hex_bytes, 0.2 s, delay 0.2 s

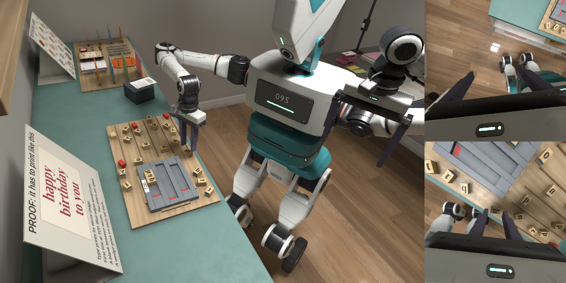R -59 714 849, -1 100 -1, -77 0 64, 42. L 366 444 538, 0 100 0, -77 0 64, 128. Base. Camera 779, 3 63 77, 100 -5 0

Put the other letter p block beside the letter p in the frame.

7FE80183A800800800AC7800800800800800800000800800800
